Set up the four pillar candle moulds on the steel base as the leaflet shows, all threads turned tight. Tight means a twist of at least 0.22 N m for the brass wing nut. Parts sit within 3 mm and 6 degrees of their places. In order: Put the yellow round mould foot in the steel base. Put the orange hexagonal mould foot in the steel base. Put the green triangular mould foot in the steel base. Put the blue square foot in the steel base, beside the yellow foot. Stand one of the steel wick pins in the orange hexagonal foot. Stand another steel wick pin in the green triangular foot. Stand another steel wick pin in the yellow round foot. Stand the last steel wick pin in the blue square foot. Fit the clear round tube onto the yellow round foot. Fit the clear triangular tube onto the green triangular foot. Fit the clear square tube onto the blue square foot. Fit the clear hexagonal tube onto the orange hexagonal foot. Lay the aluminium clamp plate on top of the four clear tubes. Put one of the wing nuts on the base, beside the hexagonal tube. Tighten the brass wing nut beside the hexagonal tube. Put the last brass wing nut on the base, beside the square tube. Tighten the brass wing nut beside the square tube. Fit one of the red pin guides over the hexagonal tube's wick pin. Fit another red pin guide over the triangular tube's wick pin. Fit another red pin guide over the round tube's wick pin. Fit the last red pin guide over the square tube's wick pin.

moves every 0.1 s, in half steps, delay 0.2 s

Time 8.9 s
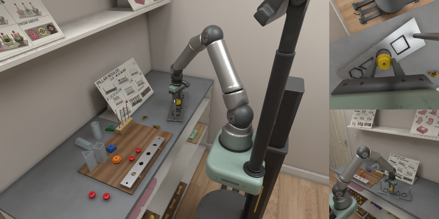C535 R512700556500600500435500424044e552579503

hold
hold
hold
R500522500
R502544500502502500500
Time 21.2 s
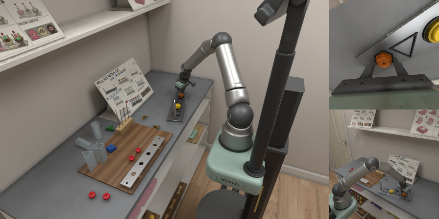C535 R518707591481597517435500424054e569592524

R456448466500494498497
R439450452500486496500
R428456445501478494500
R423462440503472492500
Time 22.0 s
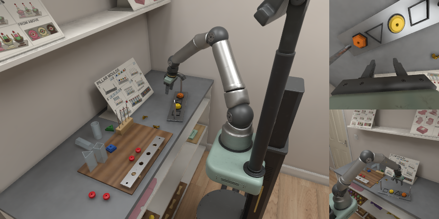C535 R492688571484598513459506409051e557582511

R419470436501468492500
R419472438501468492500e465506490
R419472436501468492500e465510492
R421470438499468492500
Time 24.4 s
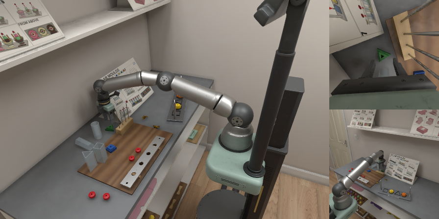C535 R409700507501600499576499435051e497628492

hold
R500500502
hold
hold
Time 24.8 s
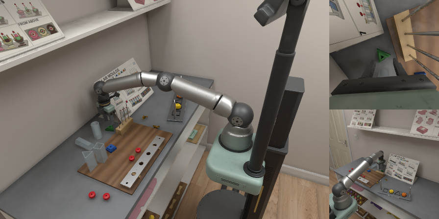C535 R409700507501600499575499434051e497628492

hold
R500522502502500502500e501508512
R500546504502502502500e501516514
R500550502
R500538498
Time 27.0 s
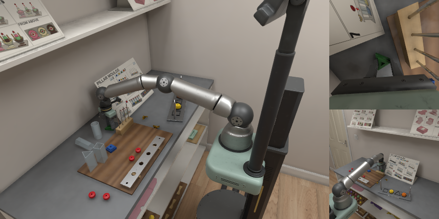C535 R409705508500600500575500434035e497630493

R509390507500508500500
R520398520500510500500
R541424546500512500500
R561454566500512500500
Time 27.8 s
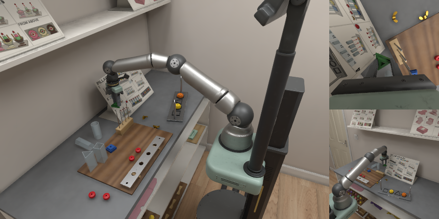C535 R427678526500600500564500423035e514607503

R584516574500512500500
R586514570500512500500
R589516567500512500500
R593516563500512500500
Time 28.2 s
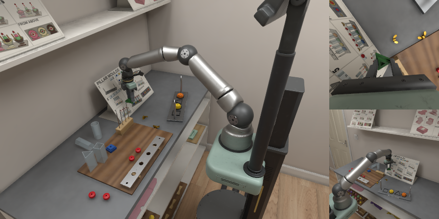C535 R445682541499600500557501418035e528600511

R593516559500512498500
R594514557500512498500
R598516552500512500500
R601514548500512500500e566478515
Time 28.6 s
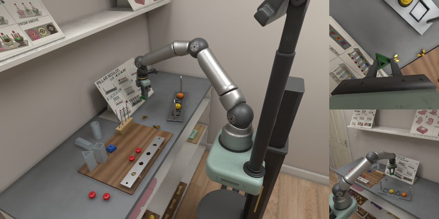C535 R469686556500600500548500412035e541595516

R603516544500512500500
R603516540500512500500
R604514535500512500500
R604516535500512498500
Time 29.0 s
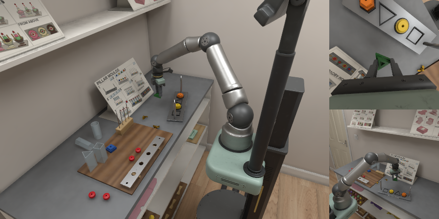C535 R489689564499600501541501409035e555590518

R604522533500510498500
R598528530500508500500
R573530521
R541530512
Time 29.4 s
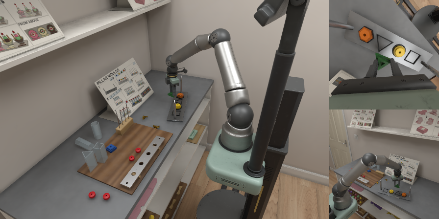C535 R511694571500600500533501406035e567587518

R519520506
hold
hold
hold
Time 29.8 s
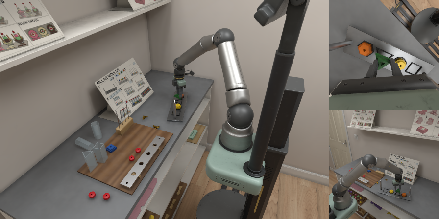C535 R517698572500600501533501406035e569587519

hold
R498522498
R498544498498500500500
R498546498
R500534500
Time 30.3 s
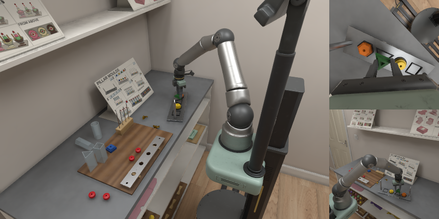C535 R517703572500600500533500406035e568590521

R500520500
hold
hold
R500504500500500500511
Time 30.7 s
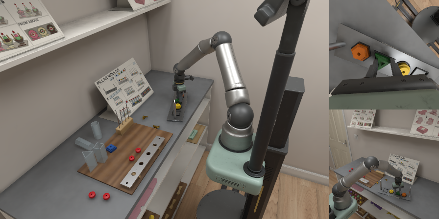C535 R517707572500600500533500406035e567592523

hold
R498502500
hold
R498492498
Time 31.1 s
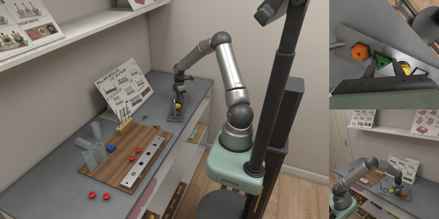C535 R517707572500600500533500406046e567592523

R498474496
R482462480500500500512e504480483
R459458454498498500500
R439464432498494502500
R429472419496490502500
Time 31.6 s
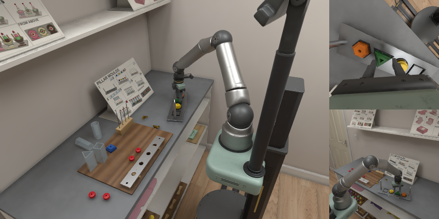C535 R514702569500600499533500406058e567588519

R427480415494488503500
R425484415494486505500
R425484415496486504500
R425486415496486504500
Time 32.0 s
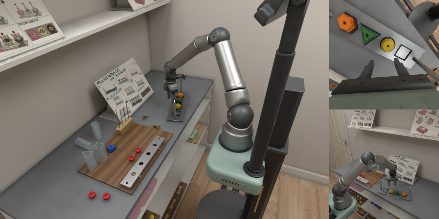C535 R498696551498600497540498409058e560584513

R425488415494486505500
R427488415494488505500
R425488415494488505500e467506489
R425488415495486507500e465508492
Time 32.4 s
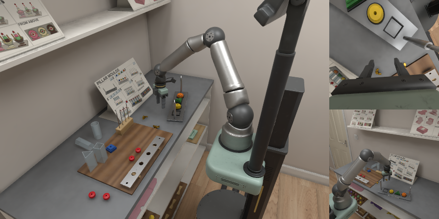C535 R481693533495600493550497413058e552583509

R425490415495486507500e461508488
R425488413497486506500e458510484
R425488415497488506500e456512484
R427488415496488504500
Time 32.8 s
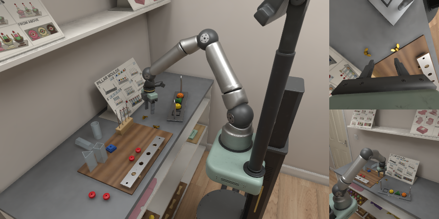C535 R464690514492599489559496419058e544585506

R425488415497486506500
R425490415497486506500
R427490415497488506500
R425494413497488506500
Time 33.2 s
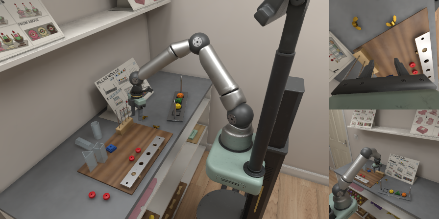C535 R448688496489598486567497426058e533588502

R425500415497486506500
R425506415497486506500
R429520419497488506500
R434540424497490506500
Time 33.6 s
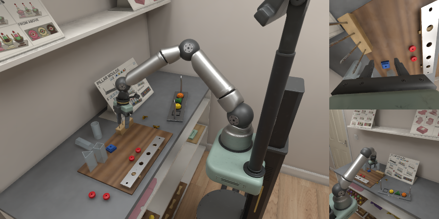C535 R429687475486597482575498434058e520595496

R448550443
R471550469500498504500e467538493
R491538489e484524504
R498518498e496510502
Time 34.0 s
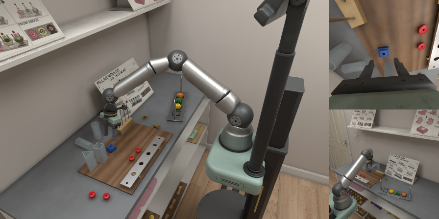C535 R418695463485597480578499437058e508605492

Re500502500
hold
hold
hold
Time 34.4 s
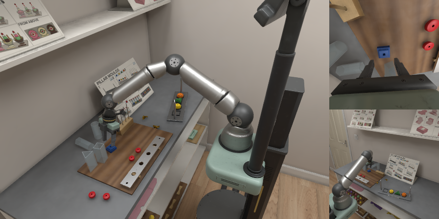C535 R417699462484597480578500437058e508606492

R502522502498498500500
R502544502
R500550502500498500500
R502540498
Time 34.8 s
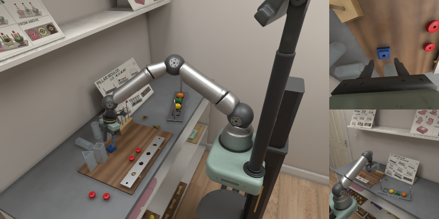C535 R418704463484596479578500438058e507609493

R500524500
hold
hold
R500498498500500500460
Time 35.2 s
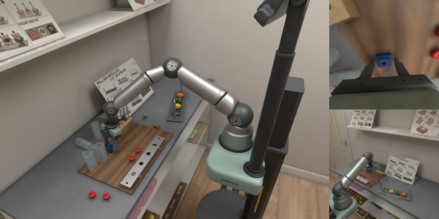C535 R418710462484597479579500439058e505611493

R500500500500500498460
R500500500500500500460
R502500500500500500490
R502500500500500500490
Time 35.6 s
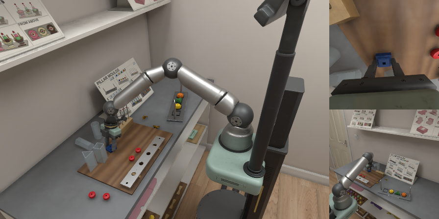C535 R418709462484597479579500439041e505611493

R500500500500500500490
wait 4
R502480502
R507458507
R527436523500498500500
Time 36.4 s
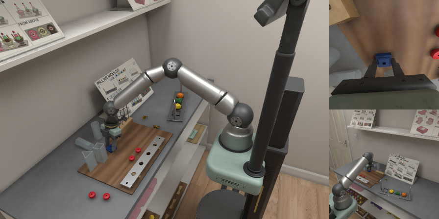C535 R418708462484597479579500439041e506610493

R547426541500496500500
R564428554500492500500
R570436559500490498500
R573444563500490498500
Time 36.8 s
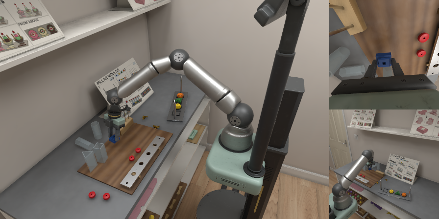C535 R429691472485597479581500442042e517599498

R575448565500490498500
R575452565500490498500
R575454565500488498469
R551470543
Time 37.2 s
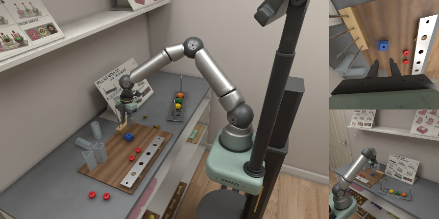C535 R444681484487597478585500447031e534588504

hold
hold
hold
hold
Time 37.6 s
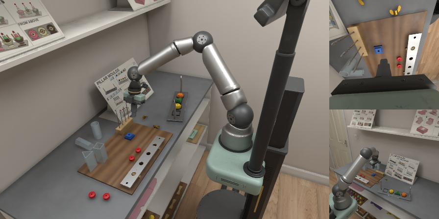C535 R450678489488597478587499450000e541586505

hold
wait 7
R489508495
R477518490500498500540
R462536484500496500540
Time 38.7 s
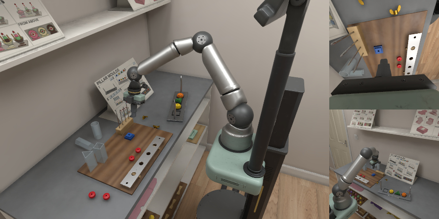C535 R450678489488597478587499450000e540586505

R456554482500494502540
R464570486500494502518
R479576492500494502500
R489560495
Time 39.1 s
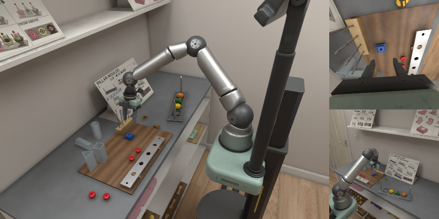C535 R442687486488597477588500453058e530594507

R498540498
R500518500
hold
hold
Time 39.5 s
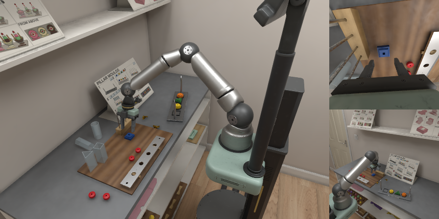C535 R440699485488597477589500455058e526599508

hold
hold
R502524500500498500500
R502546498502496498500
R500550498
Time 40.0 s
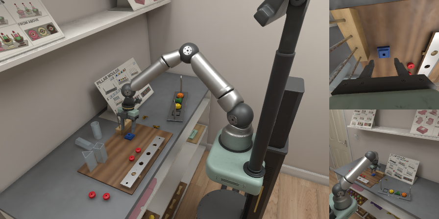C535 R440699485488597477589500455058e525600508

R500540500
R502524502
hold
hold
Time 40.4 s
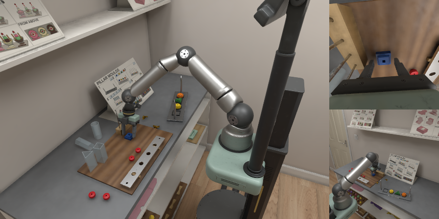C535 R440709485490597477590499456058e522604509

R500498500500500500460
R498500500500500500460
R498500500500500500460
R500500500
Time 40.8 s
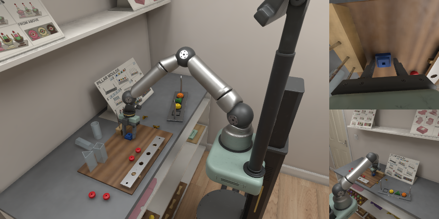C535 R440710485489597477590500456041e522604509

hold
hold
hold
R500478500
R500452500
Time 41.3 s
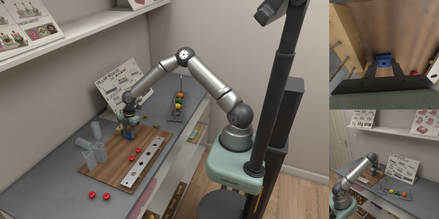C535 R440710485489597477590500456041e522604509

R500422500500498500500
R502400502500496500500
R507392511500492500500e540462498
R517400526500492500500
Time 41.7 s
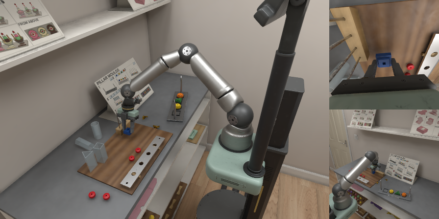C535 R440694485489597477591500458041e527597507

R532430557498492498500
R548462577498492498500
R558496591500492500500
R562516590500492500500
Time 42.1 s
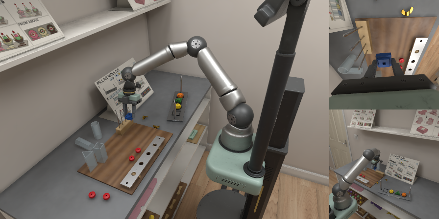C535 R447678496491597476593500463041e538591510

R567524586500492500500
R573528583500490498500
R580526576500492500500
R584526570500492500500e563502530
